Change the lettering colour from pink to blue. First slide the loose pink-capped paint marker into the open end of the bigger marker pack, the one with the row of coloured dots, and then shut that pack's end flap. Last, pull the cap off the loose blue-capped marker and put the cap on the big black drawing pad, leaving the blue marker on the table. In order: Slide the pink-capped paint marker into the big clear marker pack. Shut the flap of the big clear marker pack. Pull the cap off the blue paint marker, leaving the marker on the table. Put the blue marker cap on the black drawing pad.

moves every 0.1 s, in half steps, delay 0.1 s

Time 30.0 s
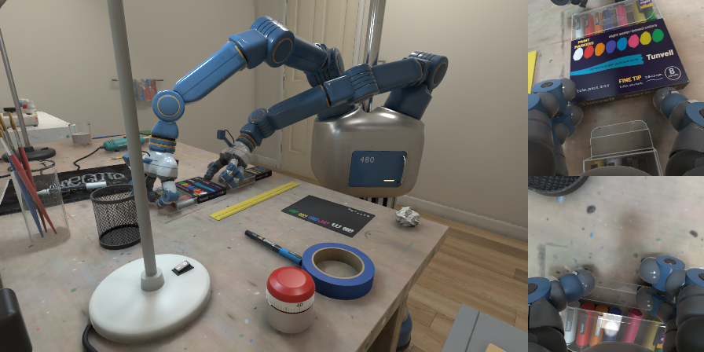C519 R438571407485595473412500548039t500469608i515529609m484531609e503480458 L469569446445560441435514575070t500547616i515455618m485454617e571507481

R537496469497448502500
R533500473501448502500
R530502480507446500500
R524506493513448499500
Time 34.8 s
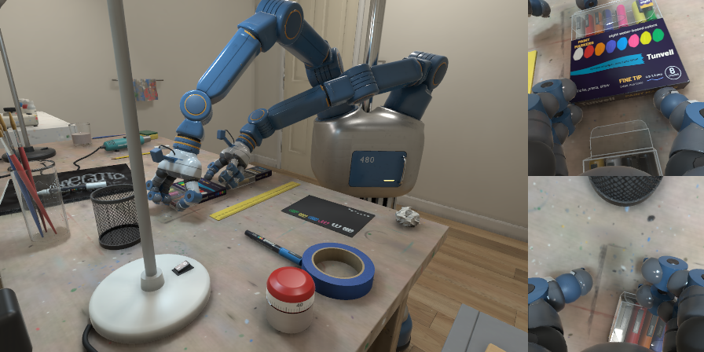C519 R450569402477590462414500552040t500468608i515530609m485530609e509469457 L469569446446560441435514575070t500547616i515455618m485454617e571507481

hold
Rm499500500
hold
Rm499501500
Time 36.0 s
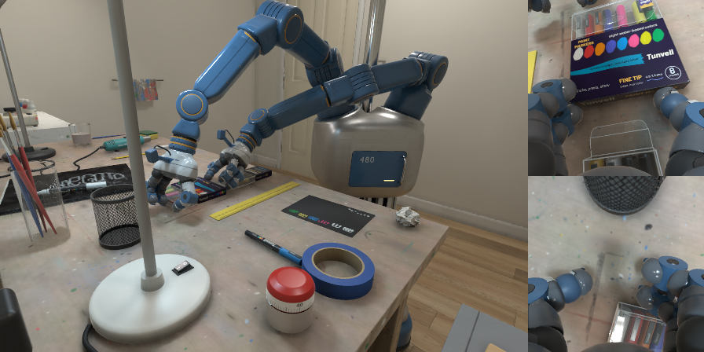C519 R448569400478590462414500552040t500468608i515530609m484531609e509471456 L469569446446560441435514575070t500547616i515455618m485454617e571507481

R501514502
R506506506
R508500509
R507498508
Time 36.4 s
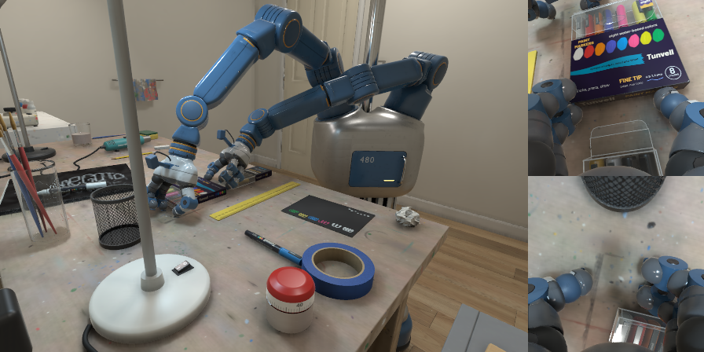C519 R448572400477590462414500552040t500468608i515530609m484531609e508474456 L469569446446560441435514575070t500547616i515455618m485454617e571507481

R506496506
R507496508
R508498509
R507500508
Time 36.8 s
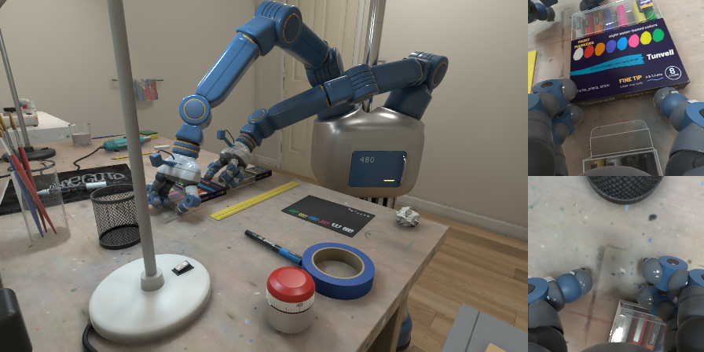C519 R450571402477590462414500552040t500468608i515530609m485531609e508471457 L470569446446560441435514575070t500547616i515455618m485454617e571507481

R507500508m500499500
R507498508
hold
Rm498499500
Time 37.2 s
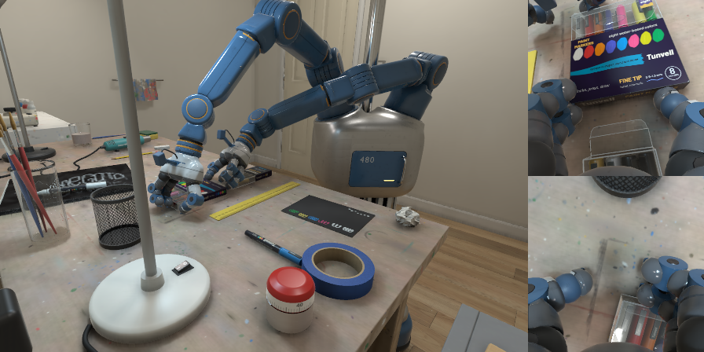C519 R451571403477590462414500551040t500468608i515530609m487531610e508469458 L470569446446560441435514575070t500547616i515455618m485454617e571507481

hold
Rm497498499
R501500502t500498500i500502500m497501499 Lm499500500
R499498498m496501499 L500498500
R497492495500500500500 L500494500
R498474489493494504500m497501500 L504480502
R503454485488486507500m500501500 L510466508t500497500i500503500m501503500
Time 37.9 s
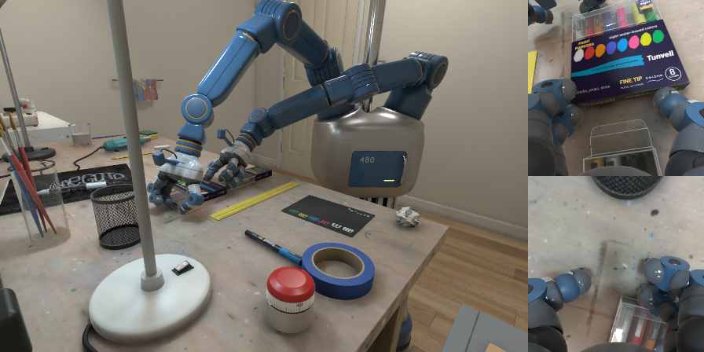C519 R451570402478589461414500551043t500466608i515532609m483532609e507468459 L470568446446560441435514575070t500547616i515455618m484454617e571505479

R517446485483478507500m501501500 L520446514501500502500t500492500i500508500m501508500
R538446485483468507500m502500500 L533434513504498502500t500488500i500512500m501512500e535448449
R559460479490456506500 L552440497510496506500t500488500i500512500m500512500
R577478473497448502500 L571454479517494509500t500496499i500503499m500503499
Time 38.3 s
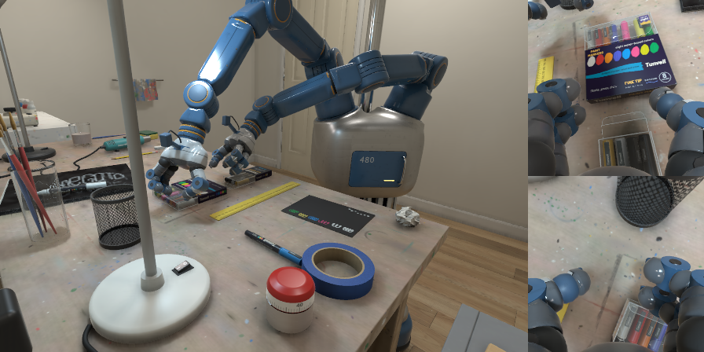C519 R455560399480584449407500536043t500466608i515532609m484533609e502460468 L474558448445560442434512574058t500541616i515460618m485460617e575497472

R587490470500444500500 L584464462523492512500t500488496i500510497m500510497
R589498470502442499500e511500487 L589472454526492513500t500497500i500504500m500504500
R588498472502444499500e516504479 L593476452526490513500t500495499i500505499m500504499
R586498473502446499500e517508478 L593476450525490515500t500501501i500499501m500499501e612490441
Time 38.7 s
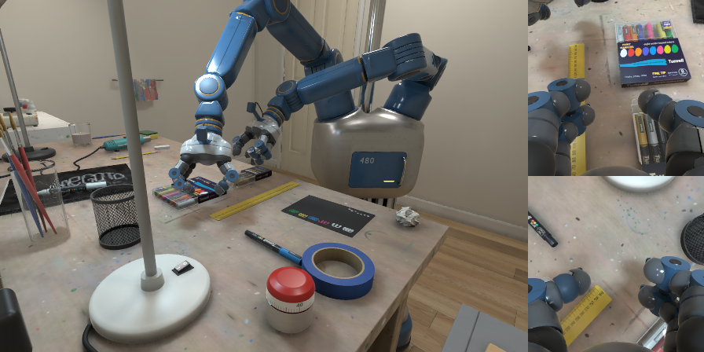C519 R473557393502583444400499495043t500466608i515532609m485532609e502457469 L491549441443564448430496572039t500531614i515469616m485469616e594489456

R583498475502446499500 L592476451525490515500t500498500i500501500m500501500e617498450
R580498474503448501500 L591476453526490513500t500493498i500506499m500505499
R562498480501460502500 L589478454524492514500t500501500i500500501m500500501
R540498488500474500500 L586478456524492514500t500503501
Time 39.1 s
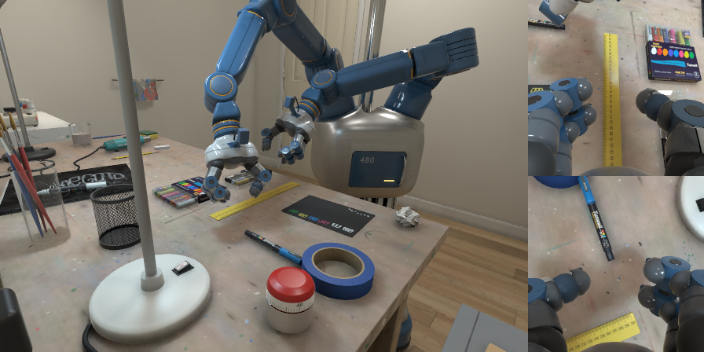C519 R491557386524584451411500455043t500466608i515532609m485532609e506460464 L512544431440567457427475563036t500529615i515471617m485470616e618486445

R519498493501488497500 L585476455524492514500i500497501m500498501
L588476453524492514500e605492496
R499500503500500500500 L593478452524490514500e604492504
L591476453524490514500e597488510
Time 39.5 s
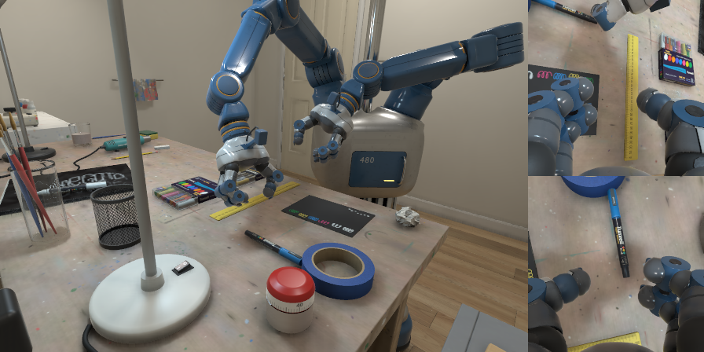C519 R497557384530584455417500445043t500466608i515532609m485532609e508461462 L531539420435567465427456552039t500531615i515470617m485470617e642484442

L591476453526492513500e589482517
L591476453526492513500e584490520
L590476452524490514500e580504522
R500498500 L591476453524490514500e579524523
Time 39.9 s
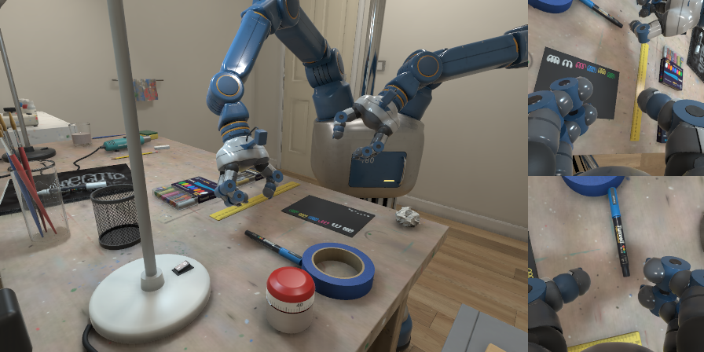C519 R497557385530584455417500445043t500466608i515532609m485532609e507461462 L551534410430567473429440537040t500532615i515470618m485470617e662482445

L587476455524492514500
L582478458523492515500
R500500500 L562484468518494510500
L540490481512496505500
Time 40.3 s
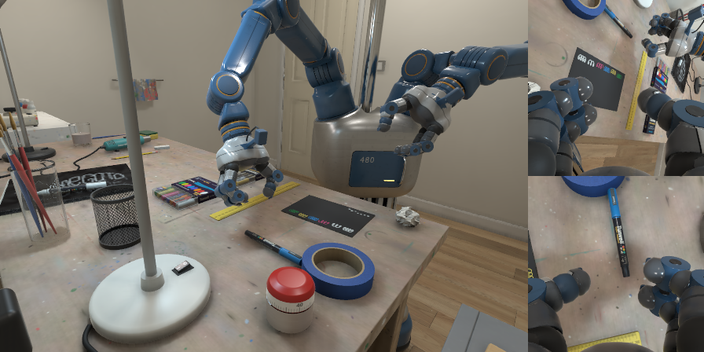C519 R497557385530584455417500445043t500466608i515532609m485532609e507461462 L571529399425563480434428520040t500532615i515470618m485470617e678489450

L518494492505498501500
hold
L498500501
hold
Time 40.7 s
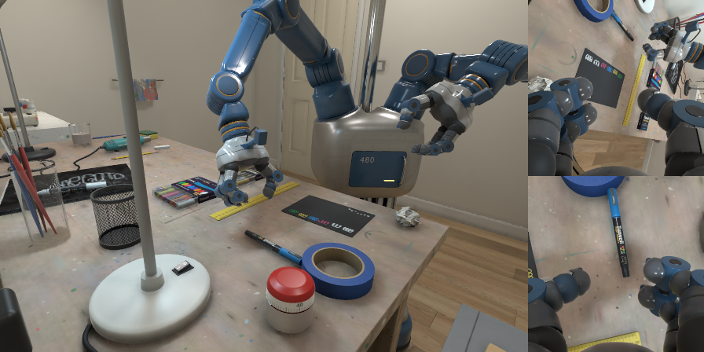C519 R497557385530584455417500445043t500466608i515532609m485532609e507461462 L576527396424562482435425515040t500532615i515470618m485470617e681491452

hold
hold
R501506495503496505500t500505500i500495500m500495500
R505514488508492514500
R509522481515490521500t500505500
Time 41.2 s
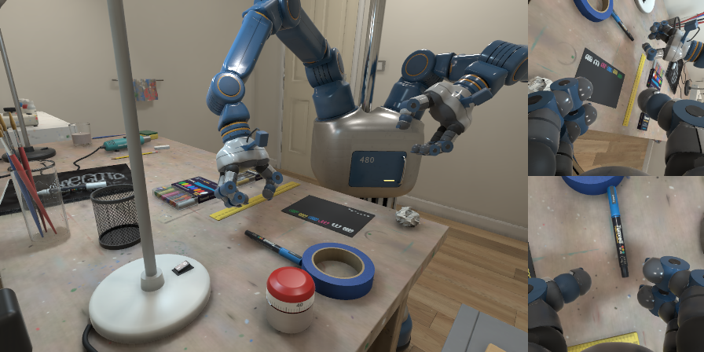C519 R497558384529586457418499443040t500468608i515531609m485531609e508462461 L576527396424562482435425515040t500532615i515470618m485470617e680491451

R511528475518486527500t500505500i500495500m500495500
R513532471518484531500t500505500i500495500m500495500
R511532471518486531500t500501500i500499500m500499500
R511530475515488526500t500503499i500498499m500498499
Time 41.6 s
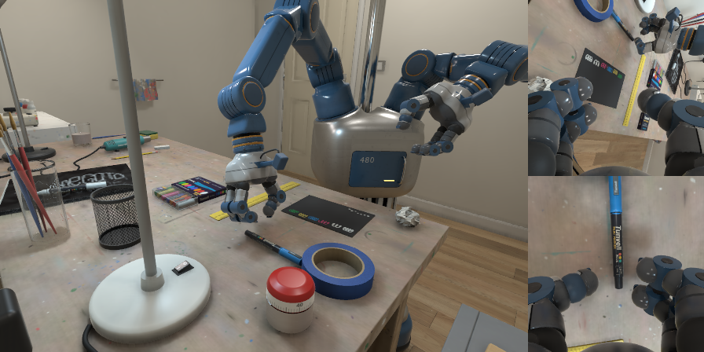C519 R499564378514595471426491434029t500474608i515526609m485526609e519468452 L576528396424562482435425515040t500532615i515470618m485470617e680491451

R510530482511490519500t500501500i500499500m500499500
R506528490506494510500t500502499
R504524495t500503499i500498500m500498500
R502518499t500500501i500500501m500500501
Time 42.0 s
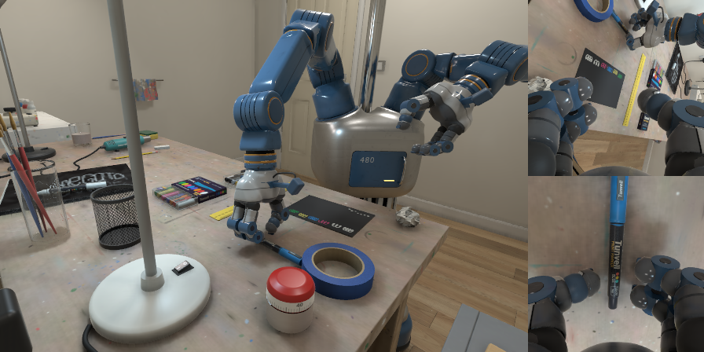C519 R501571374504598479431488429027t500475607i515525609m485525609e528477446 L576528396424562482435425515040t500532615i515470618m485470617e680491451

R502514499t500501500i500499500m500499500
Rt500499501
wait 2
Rt500504501i500495500m500495500
hold
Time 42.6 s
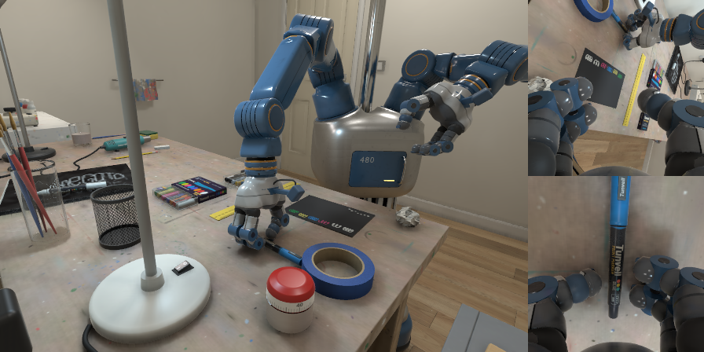C519 R501573374504598479431488429025t500476607i515524609m485524609e528480445 L576528396424562482435425515040t500532615i515470618m485470617e680491451

R500502500t500504500i500495500m500495500
Rt500505500i500495500m500495500
Rt500505500i500495500m500495500
Ri500495500m500495500
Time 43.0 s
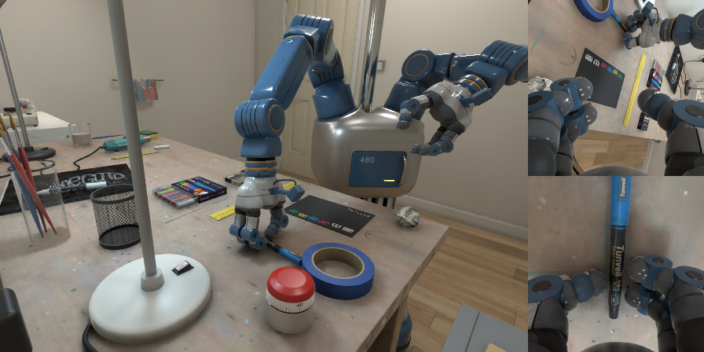C519 R501573374504598479431488429014t500481607i515518610m485518609e528480445 L576528396424562482435425515040t500532615i515470618m485470617e680491451

Rt500504500i500494500m500495500
Rt500504500i500493502m500494502
Rt500499500i500493502m500499500
Rt500500499i500499498m500499498
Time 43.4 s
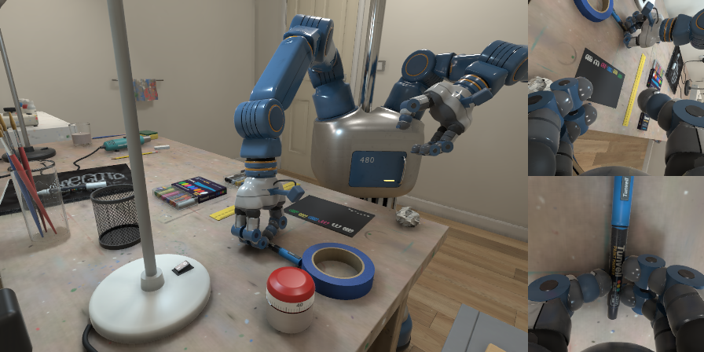C519 R501573374504598479431487429006t500485608i515514611m485514611e528480445 L576528396424562482435425515040t500532615i515470618m485470617e680491451

Rt500502498i500498495m500498496
Ri500500496
Ri500499498m500498499
Rt500503499
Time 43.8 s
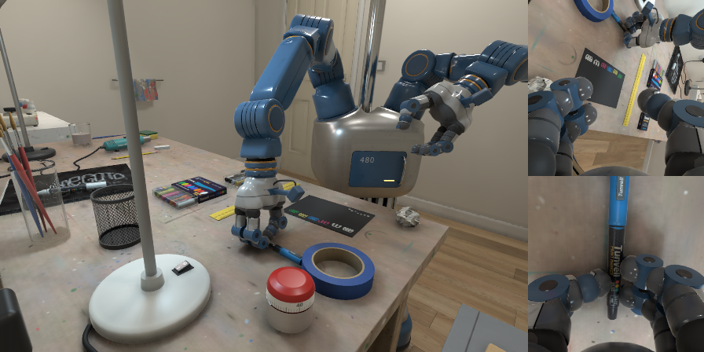C519 R501574374504598479431488429006t500485607i515513610m485514609e528480445 L576528396424562482435425515040t500532615i515470618m485470617e680491451

hold
hold
hold
hold
R498494504
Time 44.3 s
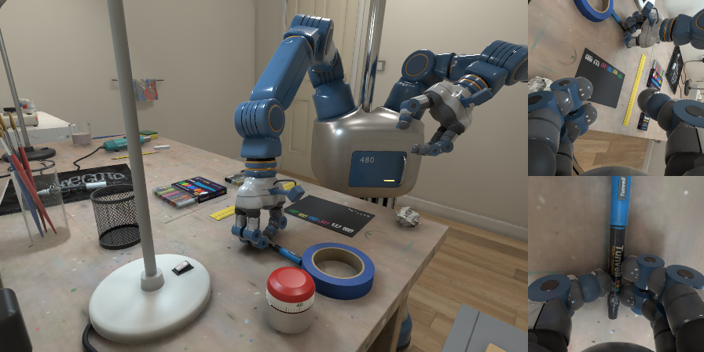C519 R501573374504598479431488429006t500485608i515513610m485514610e528480445 L576528396424562482435425515040t500532615i515470618m485470617e680491451

R496486505
R497474506
R502466511502502499500
R516458519501506495500
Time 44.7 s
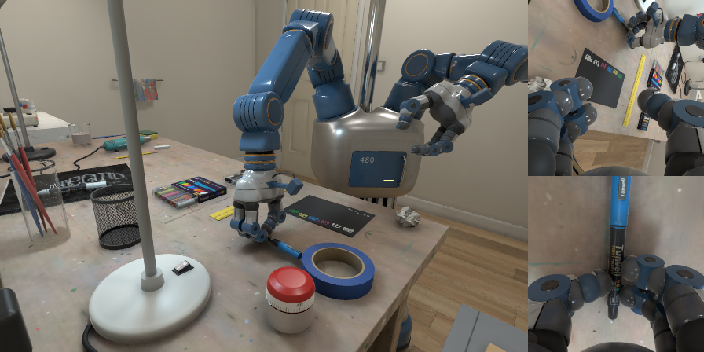C519 R501569375504598479431488429006t500485608i515513610m485514610e528475446 L576528396424562482435425515040t500532615i515470618m485470617e680491451

R533456529503508489500
R549454536503512485500
R562456542504516479500
R572462548505524469500 L496504500
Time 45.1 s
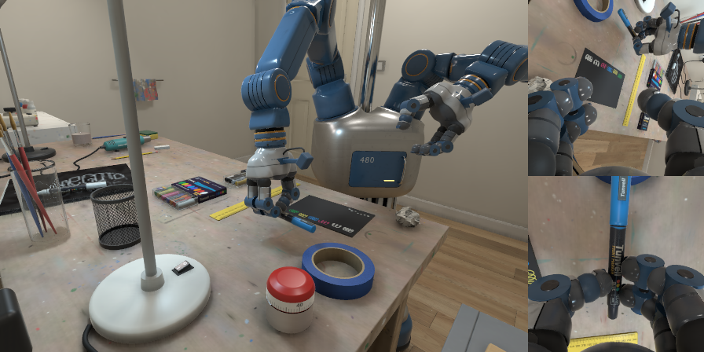C519 R511559383514597480423498436006t500485608i515513610m485514610e530461451 L576528396424562482435425515040t500532615i515470618m485470617e680491451

R578472554506530464500 L489508497
R578480554507532461500 L478516494
R577484552508532458500e482464529 L471524494
R574484551507532456500e478470529 L464530494
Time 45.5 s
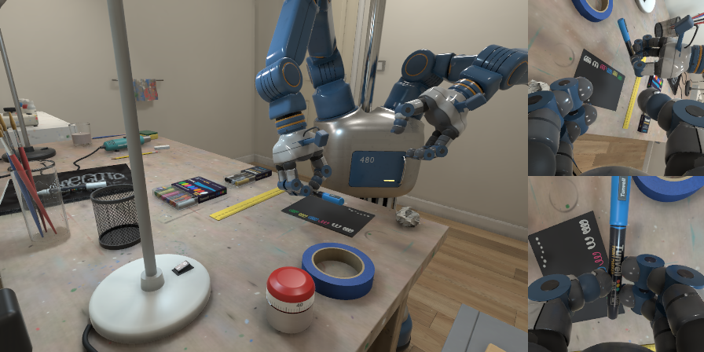C519 R526554393533592479414520453006t500485608i515513610m485514610e528452456 L573530395424562482435425515040t500532615i515470618m485470617e678492450

R575484553506532459500 L461530493
R574486551506532459500 L463528492
R571486549507530461500 L467526492
R553488538505522469500 L473522493
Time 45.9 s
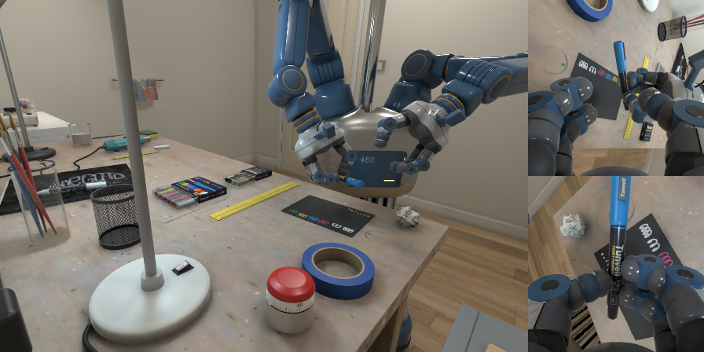C519 R543551404554579472416549476006t500485608i515513610m485514610e522445463 L564537394424562482435425515040t500532615i515470618m485470617e671496447

R536492525504514479500 L480516498
R520496514503508489500 L490508499
hold
hold
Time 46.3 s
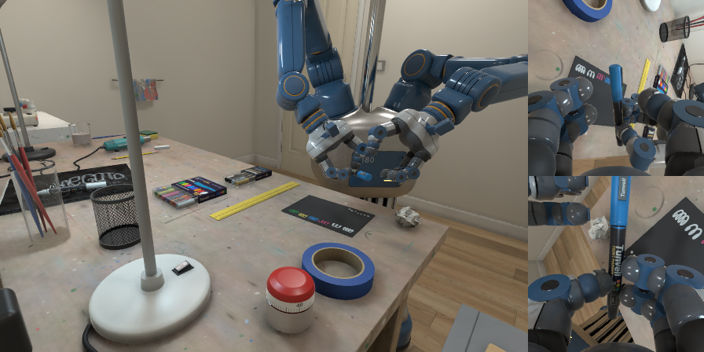C519 R550550409561573468421560486006t500485608i515513610m485514610e518444467 L561540393424562482435425515040t500532615i515470618m485470617e666498445

hold
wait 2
L501496502
hold
hold
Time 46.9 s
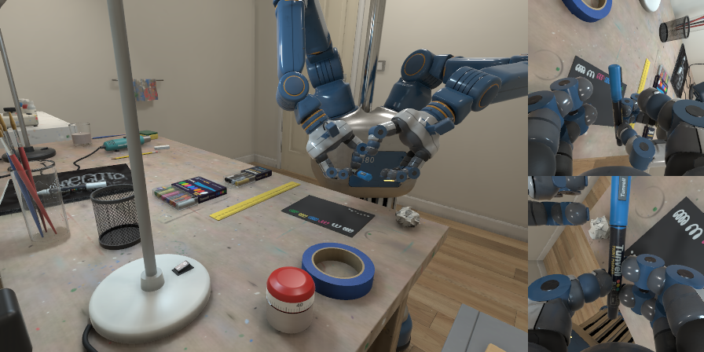C519 R550550409561573468421560486006t500485608i515513610m485514610e518444467 L561540393424562482435425515040t500532615i515470618m485470617e666498445

hold
L492506498501500502500t500496500i500505500m500505500
L483514498
L477520497t500496500i500505500
L476522495502500499500t500499500i500502499m500501500
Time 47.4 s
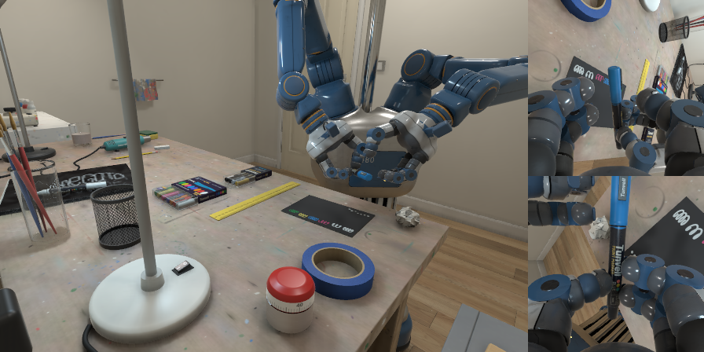C519 R550550409561573468421560486006t500485608i515513610m485514610e518444467 L559541393423562482436425514035t500530616i515472618m485472617e665499445

L479520496t500494498i500506498m500505498
L482514497t500496500i500504500m500505500
L487510498i500504500
L493506500t500498501i500503501m500503501
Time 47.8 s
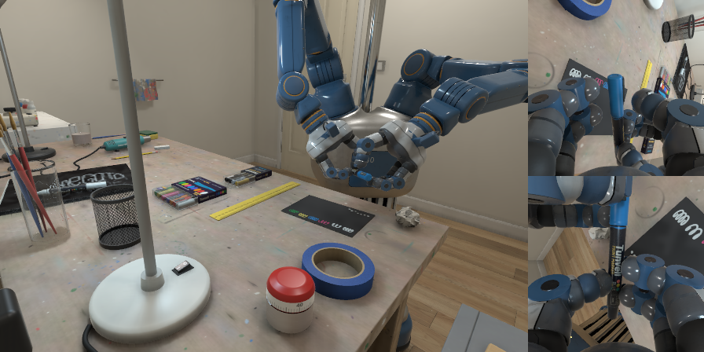C519 R550550409561573468421560486006t500485608i515513610m485514610e518444467 L554546391424562483435425514025t500525615i515477617m485477617e659502444

L497502499t500497501i500504500m500504500
Lt500496500i500505500m500505500
Lt500495500i500505500m500505500
Lt500495500i500505500m500505500
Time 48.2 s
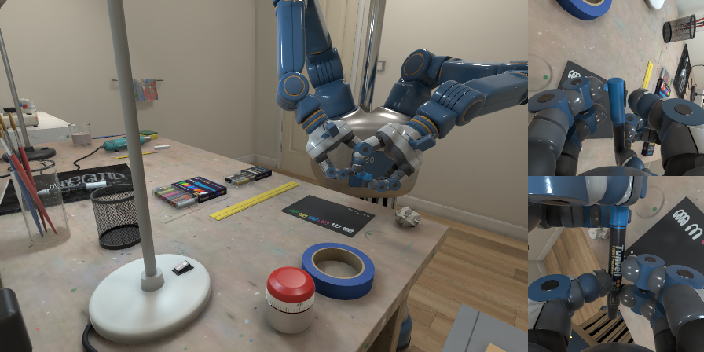C519 R550550409561573468421560486006t500485608i515513610m485514610e518444467 L553547391424562483435425514018t500522616i515481617m485481617e659502444

Lt500495500i500505500m500505500
Rt500503498i500497498 Lt500499500i500504501m500506501
Lt500496498i500504498m500504498
Lt500489493i500510494m500509494
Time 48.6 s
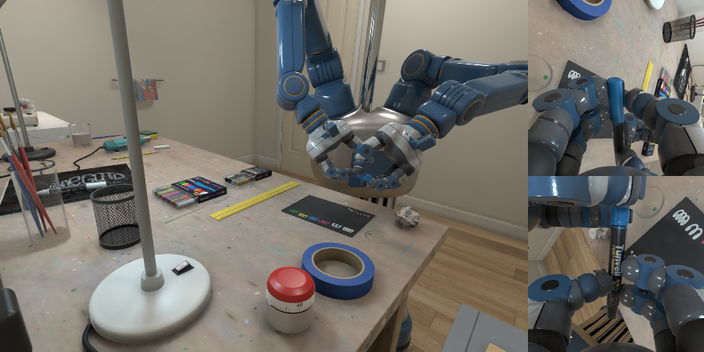C519 R550550409561573468421560486005t500485608i515513610m485514610e518444467 L553547391424562483435425514013t500519616i515484619m485484619e659502444

Rm500498499 Lt500483488i500514489m500514489
Lt500482488i500514490m500515489
Rt500501499 Li500514491m500516490
Rt500496504i499504503m500504503
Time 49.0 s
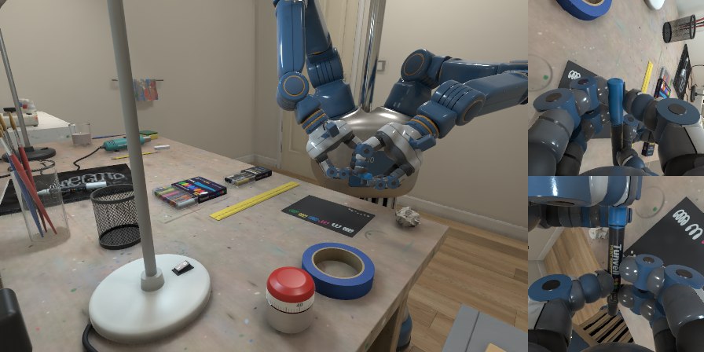C519 R550550409561573468421560486003t500487607i515512609m485513609e518444467 L553547391424562483435425514009t500517614i515485617m485485617e659502444

Rt500477514i500519512m500519512
Rt500456513i500546512m500545511 Lt500484490i500515491m499516490
Rt500451506i500553505m500552505
Rt500462498i500537500m500537500
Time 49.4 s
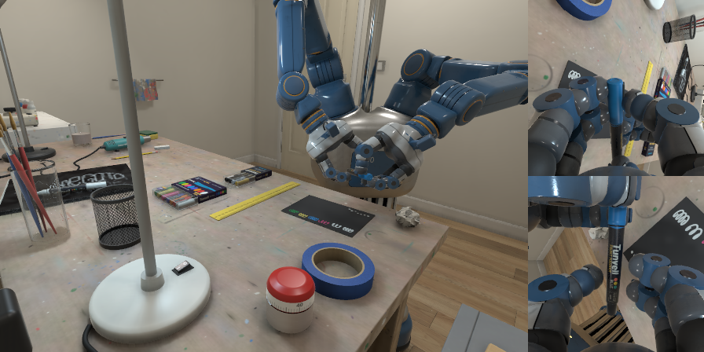C519 R550550409561573468421560486036t500469619i515527619m485528619e518444467 L553547391424562483435425514009t500517614i515485617m485484617e659502444

Rt500477495i500521496m500521496
Ri500513496m500512496
Rt500493497m500508497
Rt500498499i500501498m500502498
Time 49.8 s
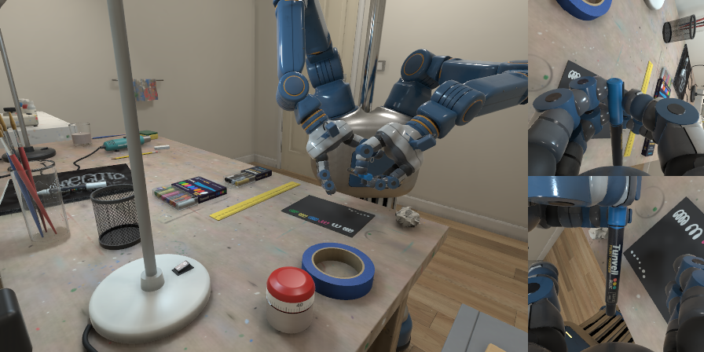C519 R550550409561573468421560486113t500431617i515567619m485566619e518444467 L553546391424562483435425514009t500516615i515485617m485484617e659502444

Rt500503499i500497499m500497499
hold
Rt500504499i500496499m500496499
Rt500504500i500496500m500496500
